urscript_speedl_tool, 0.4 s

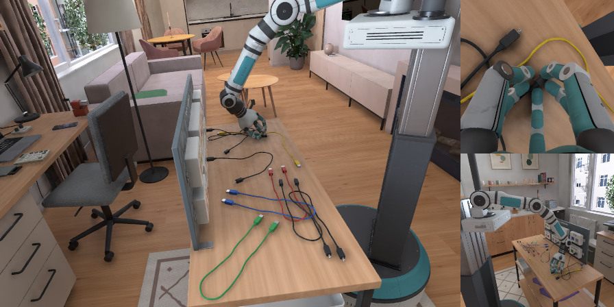R 95 587 1243, 55 81 20, 8 18 -98, 24, tips 0 -20 147, 20 -6 147, 12 17 147, -11 16 147, -19 -7 147. Base. Camera 1410, -4 48 87, 100 9 0

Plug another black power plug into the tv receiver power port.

speedl(in_tool([0.001, 0.017, 0.008, 0.00, 0.00, 0.00]), a=5)
rq_move(214)
set_thumb([0.000, 0.000, 0.000])
set_index([0.000, 0.000, 0.000])
set_middle([0.000, 0.000, 0.000])
set_ring([0.000, 0.000, 0.000])
set_little([0.000, 0.000, 0.000])
set_base([0.000, 0.000, 0.000])
